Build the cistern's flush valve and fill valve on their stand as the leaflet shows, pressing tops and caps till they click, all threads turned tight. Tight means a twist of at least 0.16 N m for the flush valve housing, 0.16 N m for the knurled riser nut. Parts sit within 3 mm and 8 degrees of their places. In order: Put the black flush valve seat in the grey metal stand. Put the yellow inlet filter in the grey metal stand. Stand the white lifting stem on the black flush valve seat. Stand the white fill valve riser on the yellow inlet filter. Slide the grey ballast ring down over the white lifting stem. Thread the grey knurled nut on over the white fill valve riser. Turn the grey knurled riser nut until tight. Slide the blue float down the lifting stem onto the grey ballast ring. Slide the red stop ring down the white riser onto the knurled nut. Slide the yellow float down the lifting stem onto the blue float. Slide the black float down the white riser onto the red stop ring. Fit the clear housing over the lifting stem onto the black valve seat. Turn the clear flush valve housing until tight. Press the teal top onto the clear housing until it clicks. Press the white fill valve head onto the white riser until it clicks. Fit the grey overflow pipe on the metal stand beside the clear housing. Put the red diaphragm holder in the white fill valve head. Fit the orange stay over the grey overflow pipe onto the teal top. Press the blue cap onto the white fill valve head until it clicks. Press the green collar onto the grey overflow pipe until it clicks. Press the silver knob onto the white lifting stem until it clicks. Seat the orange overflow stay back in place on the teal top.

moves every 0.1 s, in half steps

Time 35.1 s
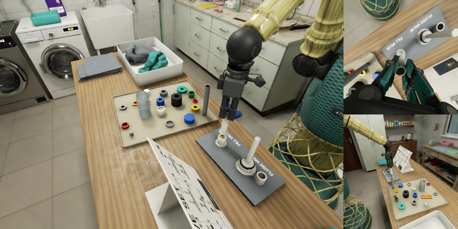C542 R546608369500600500460500408019e631486424

hold
hold
R500506500
R499512498
R499514498
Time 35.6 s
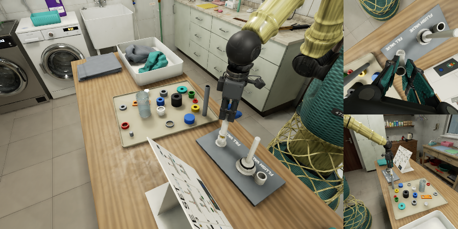C542 R546609369500600500460500408019e631486424

R499514498
R500514500
R502514499
R502510499
R500506500
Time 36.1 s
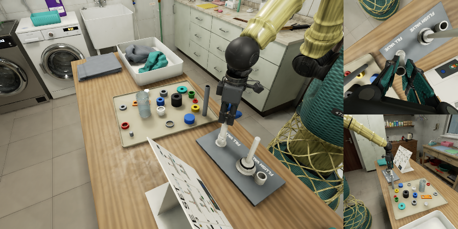C542 R546613368500600500460500408019e629487422

R500504500
hold
hold
R500500500500500500513
hold
hold
